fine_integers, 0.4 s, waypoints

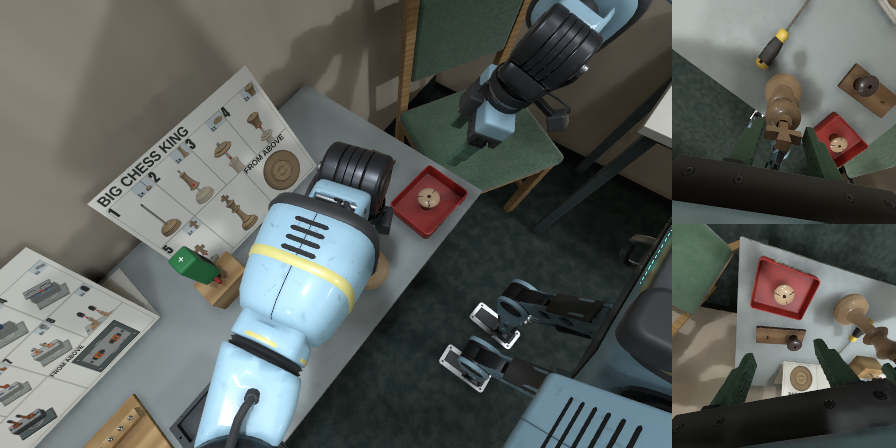R 414 -75 252, 30 16 -94, -46 89 1, 72. L 435 165 226, 0 0 -100, 44 -90 0, 48. Base. Camera 297 295 762, 33 -21 -92, -75 -65 -12
41363,-7500,25184,-6641,27203,1280,7222,43486,16474,22642,30568,7163,59,4850,0,0,0

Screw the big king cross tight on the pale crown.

41346,-7517,25156,-6641,27204,1284,7222,43453,16460,22523,27316,15567,20,5079,-3,-11,0
